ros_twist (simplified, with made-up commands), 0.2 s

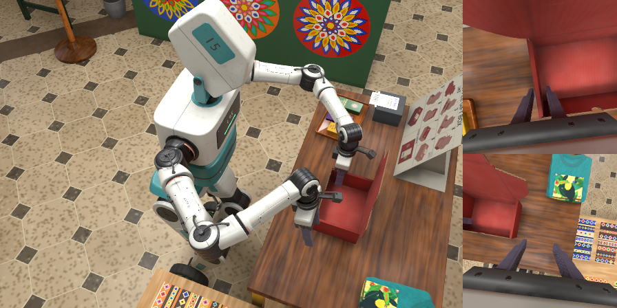R 514 -231 1021, 20 2 -98, 2 -100 -2, 70. L 549 111 872, 3 0 -100, -1 -100 0, 32. Base. Camera 544 -918 2233, -25 57 -78, 93 37 -2

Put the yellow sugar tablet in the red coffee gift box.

right_twist: {linear: {x: 0.004, y: -0.006, z: 0.003}, angular: {x: -0.03, y: 0.01, z: -0.05}}
right_gripper: {position: 0.070}
left_twist: {linear: {x: 0.002, y: -0.005, z: 0.047}, angular: {x: 0.00, y: 0.00, z: 0.00}}
left_gripper: {position: 0.032}
cmd_vel: {linear: {x: 0.000, y: 0.000}, angular: {z: 0.00}}
